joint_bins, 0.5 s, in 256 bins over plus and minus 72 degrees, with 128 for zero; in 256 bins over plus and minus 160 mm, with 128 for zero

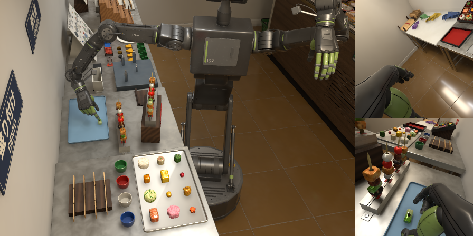R joints -29 101 -53 63 29 67 73, 201 -602 63, -11 40 -91, 97 25 0, 38, tips 15 10 124, 15 83 125, 6 43 74, -10 40 66, -21 39 59. L joints 132 51 -86 85 92 -97 34, 483 289 553, 0 0 -100, -100 0 0, 96, tips 15 12 123, 21 -106 124, 4 -106 125, -13 -107 122, -28 -104 102. Torso joints 465. Base. Camera 1566 -160 1161, -78 -2 -63, -5 100 3

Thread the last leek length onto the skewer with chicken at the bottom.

127 121 140 123 114 127 133 81 128 132 128 128 123 128 128 128 128 128 128 128 128 128 128 128 128 128 128 128 128 128 255 128 128 128 128 128 128 128 128 128 128 128 128 128 128 128 128 128 128 128
